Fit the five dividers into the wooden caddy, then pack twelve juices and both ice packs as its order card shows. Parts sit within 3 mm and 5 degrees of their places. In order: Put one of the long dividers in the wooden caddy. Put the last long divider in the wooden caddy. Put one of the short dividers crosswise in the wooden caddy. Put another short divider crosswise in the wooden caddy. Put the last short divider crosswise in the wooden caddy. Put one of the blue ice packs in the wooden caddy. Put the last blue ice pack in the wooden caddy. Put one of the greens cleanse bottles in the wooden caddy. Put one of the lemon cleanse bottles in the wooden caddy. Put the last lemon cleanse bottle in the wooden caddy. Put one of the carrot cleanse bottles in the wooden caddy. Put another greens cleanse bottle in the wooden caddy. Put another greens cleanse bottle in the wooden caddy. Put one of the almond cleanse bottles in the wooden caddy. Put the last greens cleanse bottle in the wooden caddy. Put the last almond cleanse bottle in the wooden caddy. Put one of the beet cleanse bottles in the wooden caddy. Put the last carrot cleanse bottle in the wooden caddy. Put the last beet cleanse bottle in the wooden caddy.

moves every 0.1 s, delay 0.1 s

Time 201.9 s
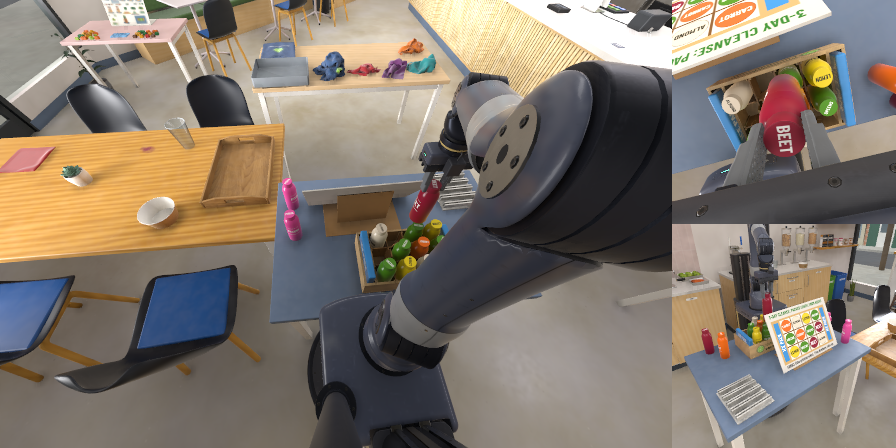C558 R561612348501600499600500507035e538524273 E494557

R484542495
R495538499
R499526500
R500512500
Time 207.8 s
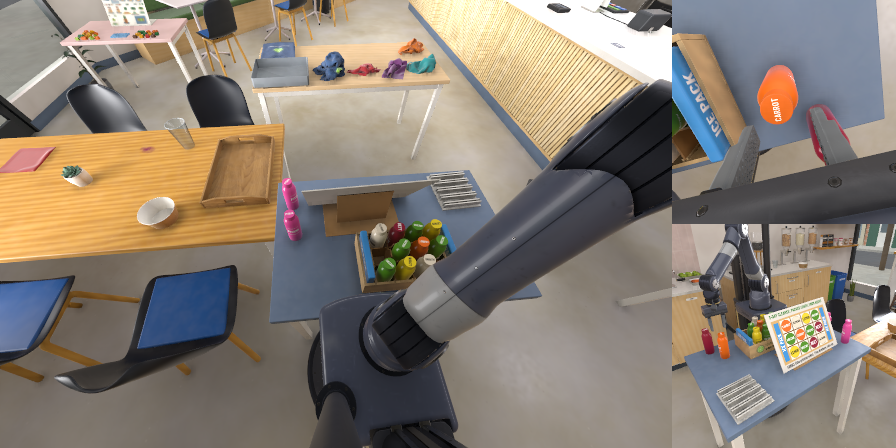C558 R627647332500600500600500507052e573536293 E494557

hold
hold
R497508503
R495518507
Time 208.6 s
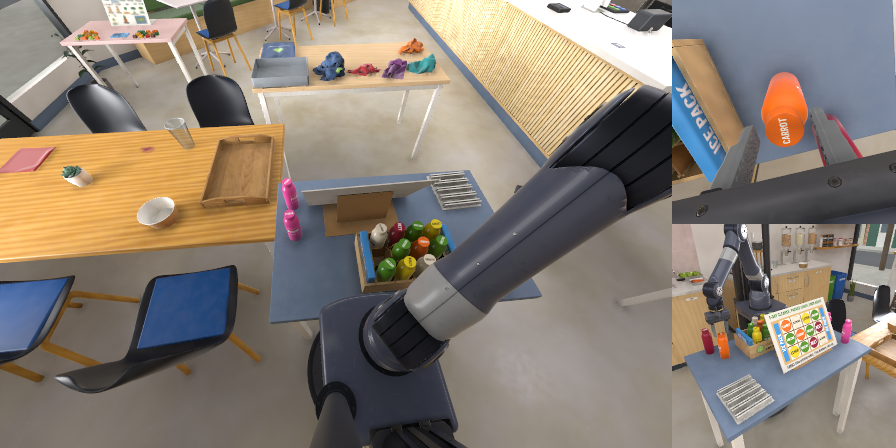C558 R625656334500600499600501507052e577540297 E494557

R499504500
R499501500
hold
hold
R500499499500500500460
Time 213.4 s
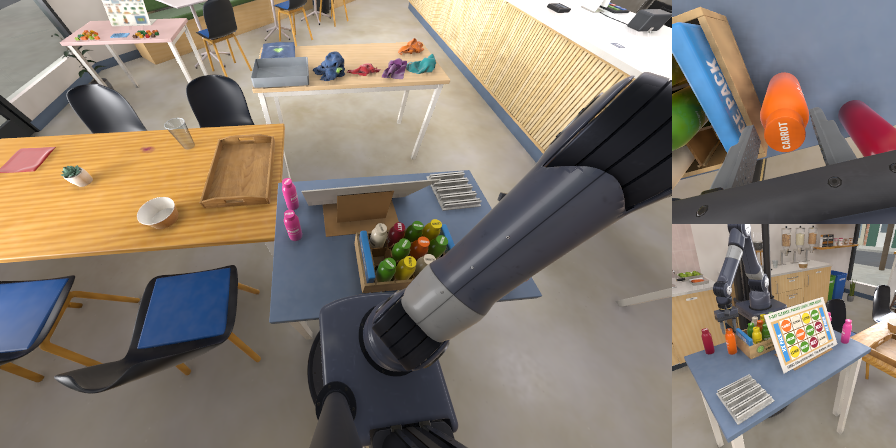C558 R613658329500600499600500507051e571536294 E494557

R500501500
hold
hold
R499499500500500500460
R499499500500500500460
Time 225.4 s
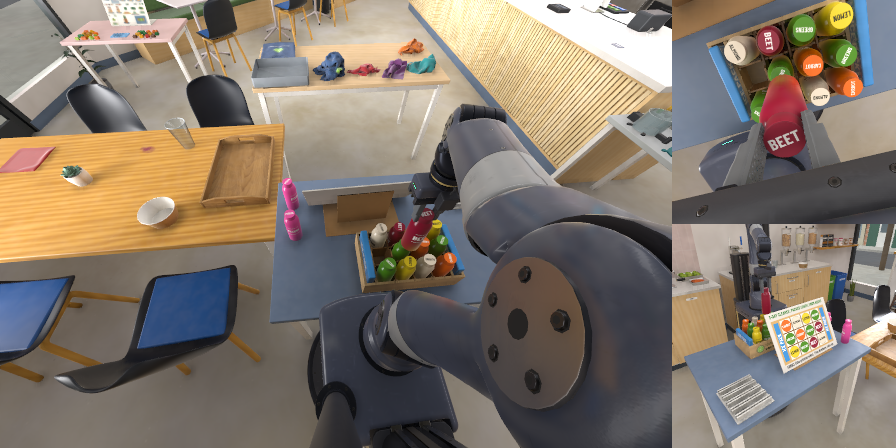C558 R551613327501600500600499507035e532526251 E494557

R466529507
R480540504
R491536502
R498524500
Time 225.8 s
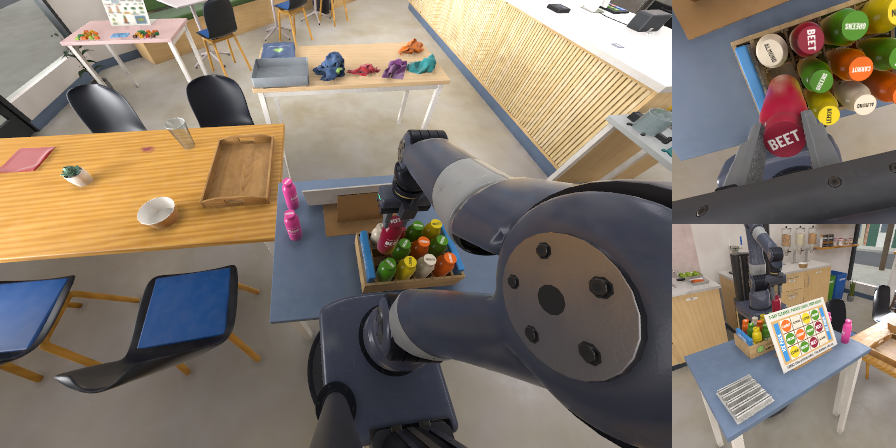C558 R538627329500600500600500507035e536524258 E494557

R500512500
hold
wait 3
R501500500
R502500500
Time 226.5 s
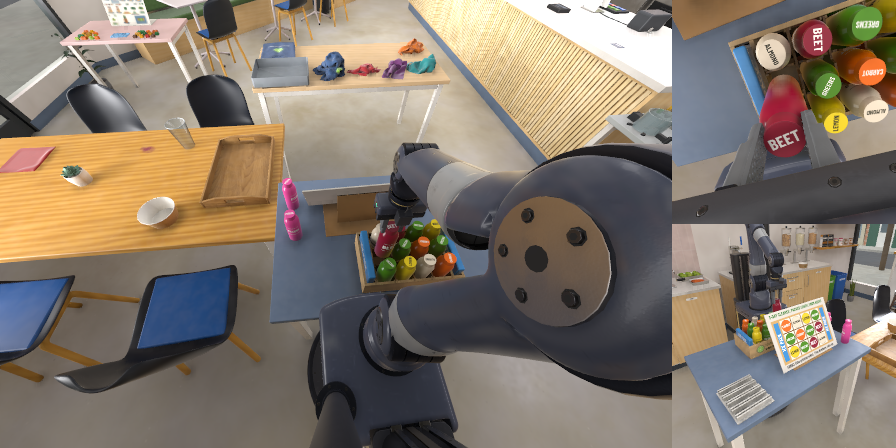C558 R538631329500600500600500507035e536524260 E494557

hold
hold
hold
R501504499
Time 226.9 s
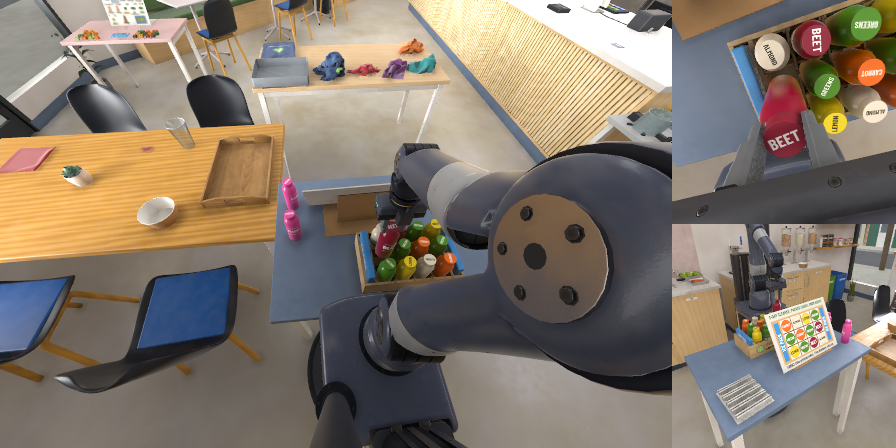C558 R539631329500600500600500507035e536524260 E494557

R501509499501500500500
R501517499
R500524500
R500527500500500501500
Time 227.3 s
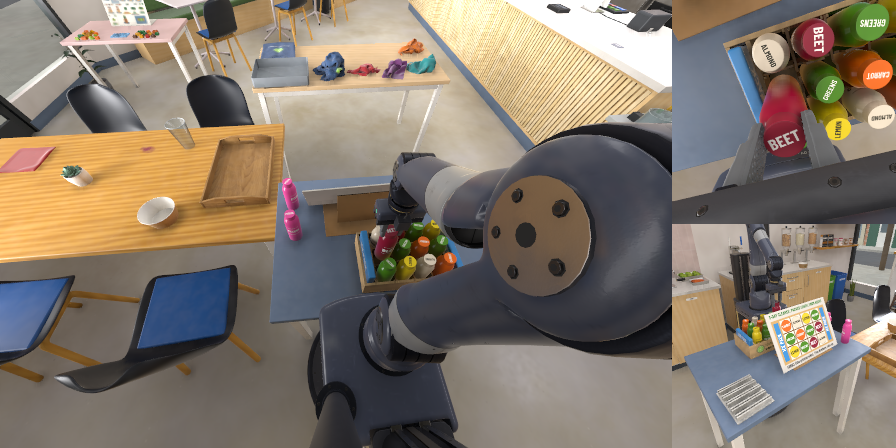C558 R539637329500600501600500507035e536524263 E494557

R500527500
R501527499
R500526499
R500521500
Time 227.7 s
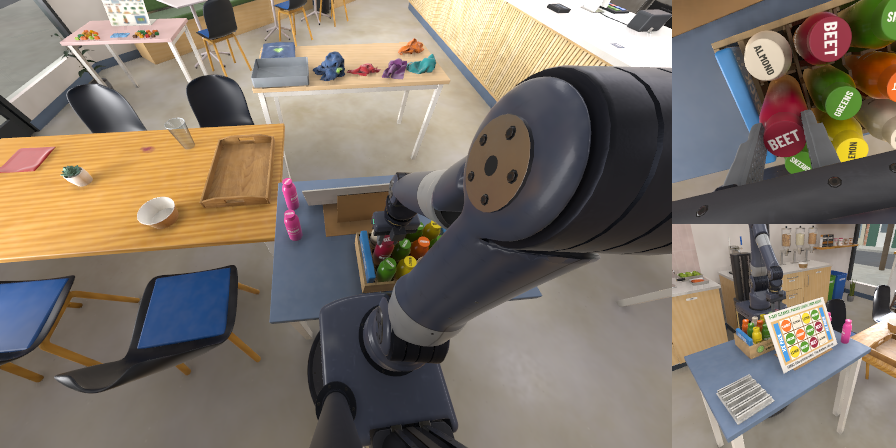C558 R539649329499600501600501507035e537524275 E494557

R500517500
R501511500
R501507500500500500514
hold
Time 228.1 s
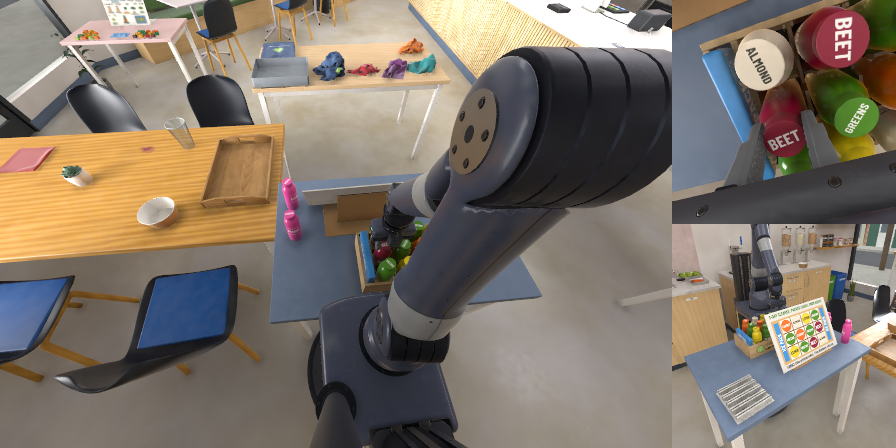C558 R539657329499600501600501507035e537526285 E494557

R500500499
hold
hold
hold
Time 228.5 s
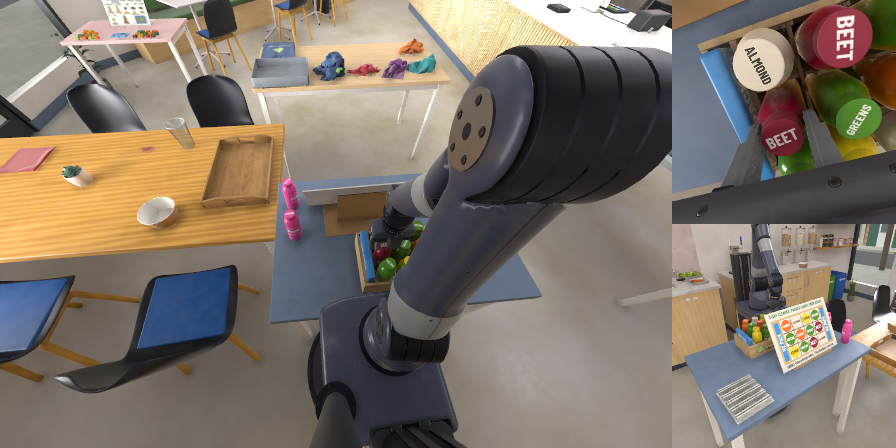C558 R539657329499600501600501507043e537526285 E494557

hold
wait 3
R500491500
R500481500
R501468500
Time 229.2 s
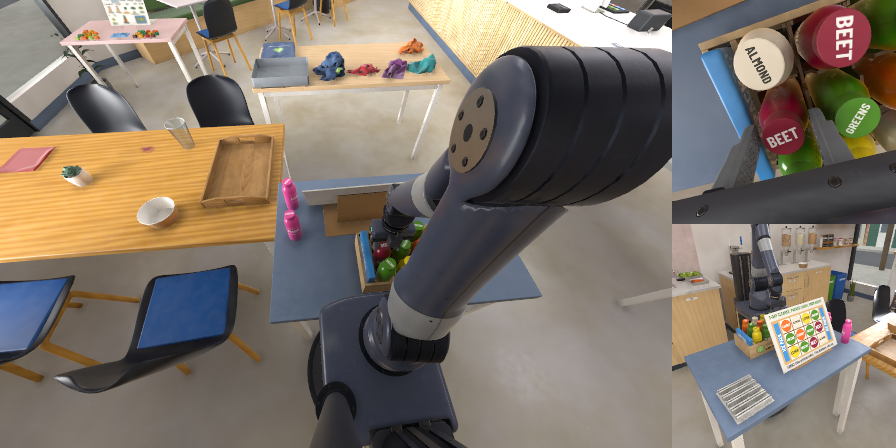C558 R539655329499600500600501507049e537526283 E494557

R501459500500500500531
R501455500
R500457500499500500500
R500468500
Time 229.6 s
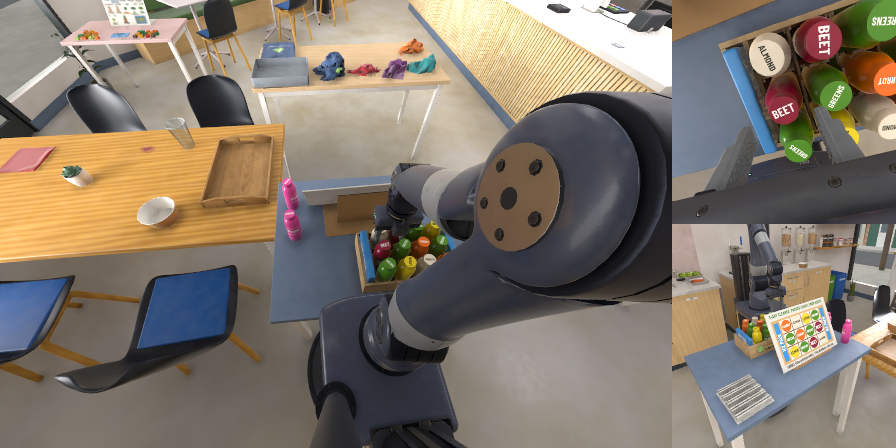C558 R539639329499600501600501507063e536524266 E494557

R500480500499500499500
R501491500
R501498500499500500500
hold
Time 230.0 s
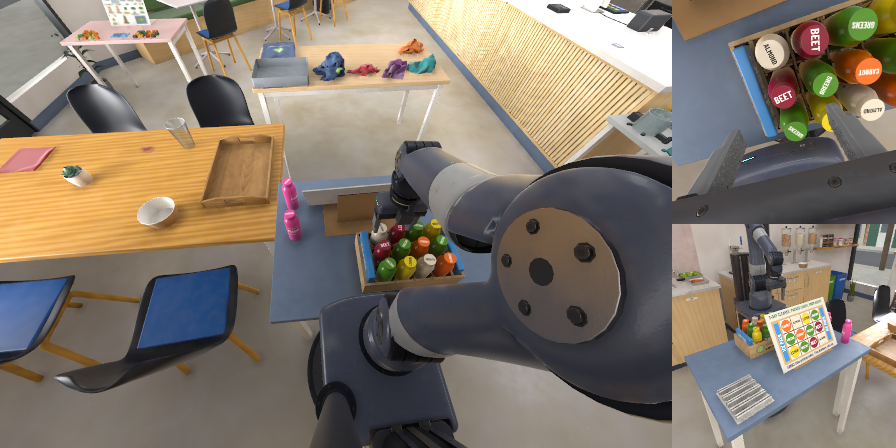C558 R539629329500600500600500507080e536524259 E494557

hold
hold
hold
hold
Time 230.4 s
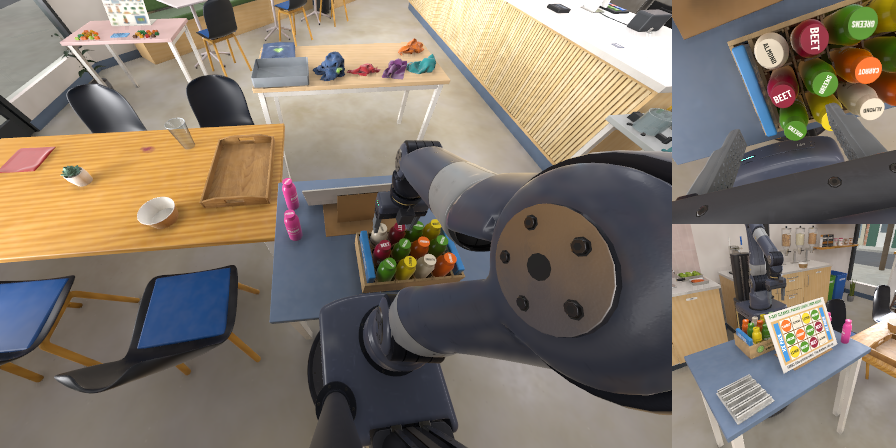C558 R539629329500600499600500507080e536524259 E494557

hold
hold
hold
hold
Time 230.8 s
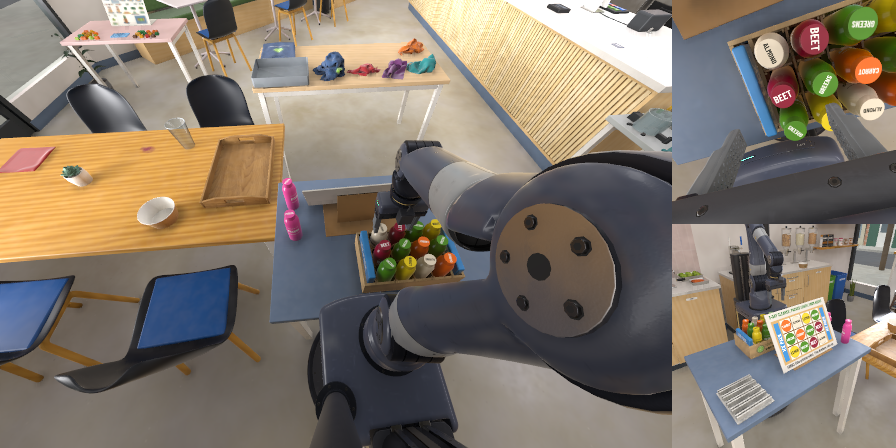C558 R539629329500600499600500507080e536524259 E494557

hold
hold
hold
hold
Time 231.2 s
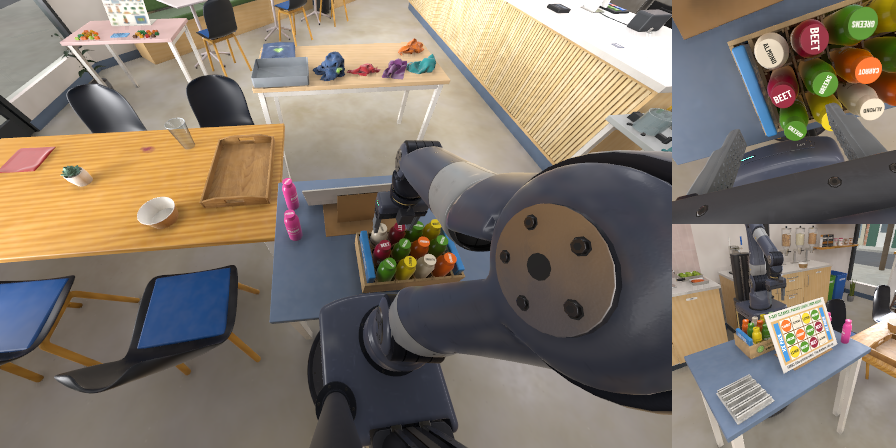C558 R539629329500600499600500507080e536524259 E494557

done
